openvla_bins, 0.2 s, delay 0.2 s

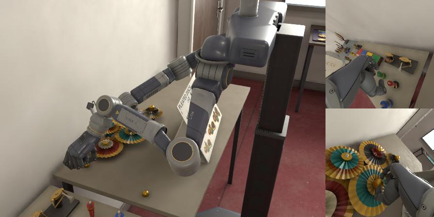R -146 96 1561, 0 86 50, 15 -50 86, 12, tips 16 28 107, 18 65 107, 6 45 63, -10 42 56, -22 41 51. L -273 197 1114, 1 86 50, 83 -28 48, 19, tips 16 -23 107, 17 -71 108, 6 -43 74, -10 -40 66, -21 -39 59. Base. Camera 1735, 0 -86 -50

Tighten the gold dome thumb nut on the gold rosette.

128 128 128 128 129 128 0 128 128 128 128 128 128 128 128 128 128 128 128 128 128 128 128 128 128 128 128 128 51 128 128 128 128 128 128 128 128 128 128 128 128 128 128 128 128 128 128
